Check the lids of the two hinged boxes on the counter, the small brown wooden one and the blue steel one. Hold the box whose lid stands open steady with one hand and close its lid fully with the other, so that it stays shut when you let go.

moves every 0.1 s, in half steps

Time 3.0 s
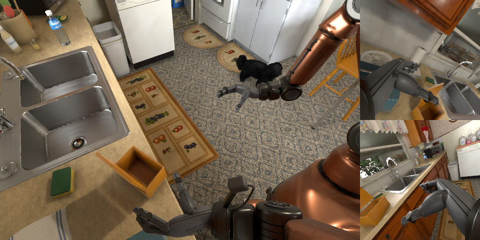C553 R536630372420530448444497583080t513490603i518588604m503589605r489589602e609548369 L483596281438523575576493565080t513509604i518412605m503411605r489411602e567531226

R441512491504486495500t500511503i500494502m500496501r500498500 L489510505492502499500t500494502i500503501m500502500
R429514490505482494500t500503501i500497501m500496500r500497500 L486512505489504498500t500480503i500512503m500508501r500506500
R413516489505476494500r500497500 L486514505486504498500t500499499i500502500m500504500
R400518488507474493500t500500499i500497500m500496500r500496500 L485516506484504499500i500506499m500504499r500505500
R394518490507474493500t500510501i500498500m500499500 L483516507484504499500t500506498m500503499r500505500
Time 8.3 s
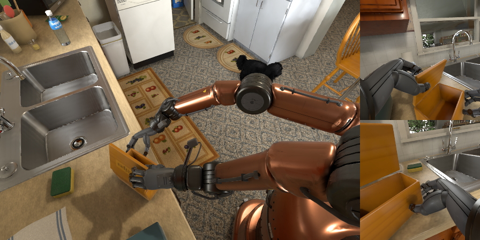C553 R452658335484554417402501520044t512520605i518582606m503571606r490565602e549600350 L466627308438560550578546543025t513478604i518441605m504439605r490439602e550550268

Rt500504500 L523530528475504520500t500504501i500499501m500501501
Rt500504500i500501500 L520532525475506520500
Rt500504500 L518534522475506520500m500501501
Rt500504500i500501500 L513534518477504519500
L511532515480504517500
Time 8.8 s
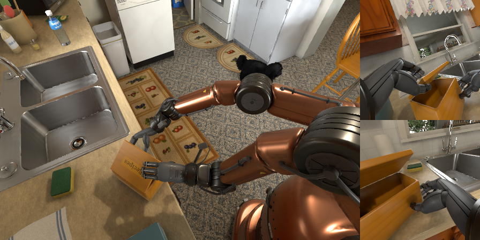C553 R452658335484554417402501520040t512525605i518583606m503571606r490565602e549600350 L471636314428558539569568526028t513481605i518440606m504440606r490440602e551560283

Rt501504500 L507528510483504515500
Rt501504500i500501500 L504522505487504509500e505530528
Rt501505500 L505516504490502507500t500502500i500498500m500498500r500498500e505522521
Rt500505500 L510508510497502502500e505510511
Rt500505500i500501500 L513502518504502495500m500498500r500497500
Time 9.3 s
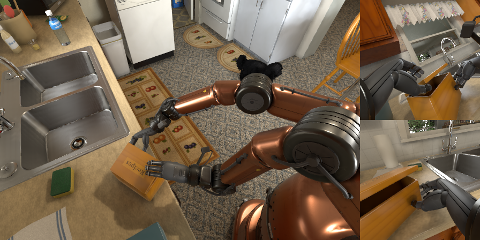C553 R452658335484554417402501520035t512530605i518585606m503571606r490565602e549600350 L472641316426556536565574518031t513483605i518439606m504439606r490439602e552567290

Rt500506500 L513502518507502490500t500502500i500497500m500497500r500497500
Rt500506500 L512504516509500491500
Rt501503499m500499500r500508500 L508508511507500493500t500503500i500497500m500497500r500497500
Rt501503498i500498500m500497499r500507500 L505510506506502491500r500498500
Rr500505500 L503512500506502491500t500503500i500497500m500497500r500497500
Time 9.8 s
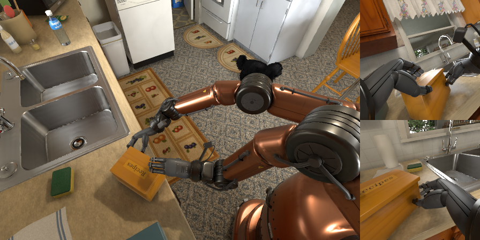C553 R452658335484554417402501520029t513535604i518584606m503570605r490571602e549600350 L475643320431560541571567522038t512486605i518435606m504435606r490435602e553566289

L502514499505500494500
Rm500498500 L500516500504500495500t500503500m500498500r500498500
L499516498502500496500
L499510496r500499500
L500502497502500499500
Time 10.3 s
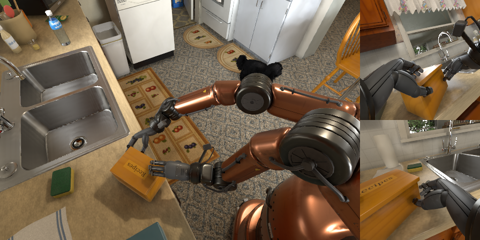C553 R452658335484554417402501520027t513536604i518584605m503568605r490571602e549600350 L475647319433561542573564524043t512489605i518433606m503433606r490432602e551568289

hold
hold
Rt500498501m500501500r500501500 L505488496t500503500i500497500m500497500r499498500
R501498502t499483504i500502500m500507501r500507501 L511474492t500505500i500494500m500494500r499495500
R503490515t499463502i500504499m500517501r500514500 L521460488t500509500i500490500m500490500r500491500
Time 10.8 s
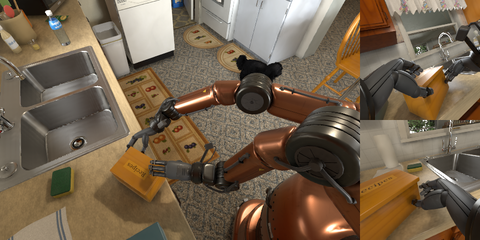C553 R452658336484554417402501519038t512528606i518585605m503572606r490575603e549600350 L476643318434561543574563524050t512492605i518430606m503429606r489428602e552565287

R506482533t500457498i500505499m500520500r500517499 L527454483t500505500i500495500m500495500r500495500
R510472547 L529450482t500512499i500488499m500489499r500489500
R511464556 L529450482t500507499i500493499m500493499r500493500
R511458556r500502500 L530450481t501513498i500487498m500487499r500488500
R510454555 L530452481i500492499m500491500r500491500
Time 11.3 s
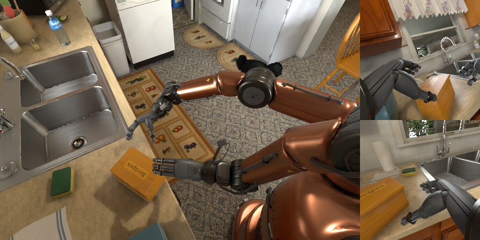C553 R455649349484554417402501520080t512490603i518589604m503590605r490590602e551599355 L485630313434561543574563524078t512506604i518414605m503415605r489414603e558552280

R510452552 L529454482
R510450547 L528458485t500503500
R507458537 L522468486
R505470524 L516478488
R503484510 L508488494
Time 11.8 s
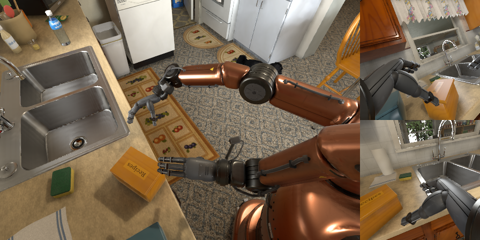C553 R457638360484554418402501520080t512489603i518589604m503590605r490590602e553598358 L491621309434561543574563524080t513511603i518411604m503411605r489409602e564543272

hold
hold
hold
hold
hold
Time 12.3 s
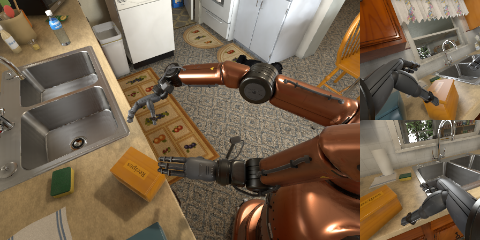C553 R457638360484554418402501520080t512489603i518589604m503590605r490590602e553598358 L491621309434561543574563524080t513510603i518411604m503411605r489409602e565543271

hold
hold
hold
hold
hold
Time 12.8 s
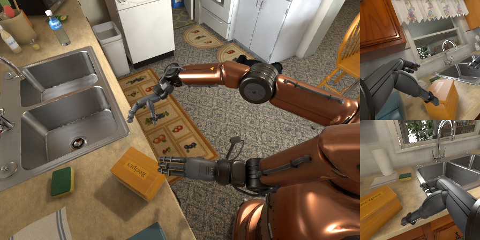C553 R457638360484554417402501520080t512489603i518589604m503590605r490590602e553598358 L491621309434561543574563524080t513510603i518411604m503411605r489410602e565543271

done
